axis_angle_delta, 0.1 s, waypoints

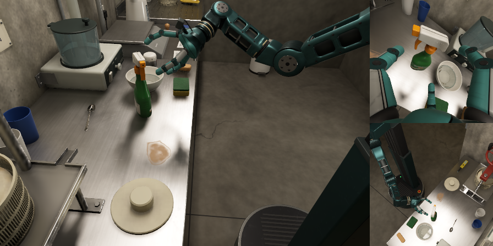R 199 635 1094, -16 83 -53, 99 16 -4, 126, tips 0 -71 153, 62 36 153, -62 36 153. Camera -531 509 1451, 77 4 -64, 7 -100 2

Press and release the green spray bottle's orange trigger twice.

position: -0.9 3.7 -2.3; thumb: 0.0 0.0 0.0; index: 0.1 0.0 0.0; middle: 0.0 0.1 0.0
